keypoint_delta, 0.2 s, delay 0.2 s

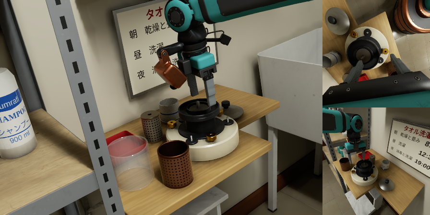R 55 349 836, 6 100 3, 42 0 -91, 78. Camera 518, -6 40 91, 99 16 0

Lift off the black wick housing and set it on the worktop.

R498500530565501495415501489
